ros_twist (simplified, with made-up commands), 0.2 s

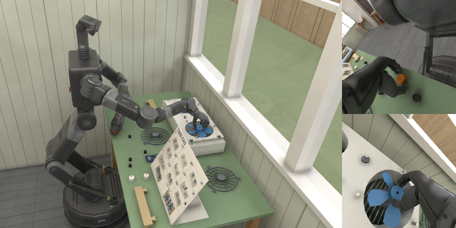R 654 -257 915, 1 -1 -100, 100 0 1, 38, tips 16 18 124, 24 72 125, 7 72 125, -10 42 56, -22 42 51. L 151 -67 819, 0 0 -100, 61 79 0, 44, tips 15 -17 124, 24 -76 125, 6 -76 125, -10 -40 66, -22 -40 59. Base. Camera -34 -1679 2006, 27 80 -54, 96 -28 6

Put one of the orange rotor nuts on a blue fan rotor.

right_twist: {linear: {x: 0.001, y: -0.001, z: -0.016}, angular: {x: 0.00, y: 0.00, z: 0.00}}
right_gripper: {position: 0.024}
right_thumb: {thumb_x: 0.000, thumb_y: 0.000, thumb_z: 0.000}
right_index: {index_x: 0.000, index_y: 0.000, index_z: 0.000}
right_middle: {middle_x: 0.000, middle_y: 0.000, middle_z: 0.000}
right_ring: {ring_x: 0.000, ring_y: 0.000, ring_z: 0.000}
right_little: {little_x: 0.000, little_y: 0.000, little_z: 0.000}
left_twist: {linear: {x: 0.000, y: 0.000, z: 0.000}, angular: {x: 0.00, y: 0.00, z: 0.00}}
left_gripper: {position: 0.035}
left_thumb: {thumb_x: 0.000, thumb_y: -0.022, thumb_z: 0.001}
left_index: {index_x: 0.000, index_y: 0.022, index_z: 0.000}
left_middle: {middle_x: 0.002, middle_y: 0.026, middle_z: 0.000}
left_ring: {ring_x: 0.000, ring_y: 0.000, ring_z: 0.000}
left_little: {little_x: 0.000, little_y: 0.000, little_z: 0.000}
cmd_vel: {linear: {x: 0.000, y: 0.000}, angular: {z: 0.00}}
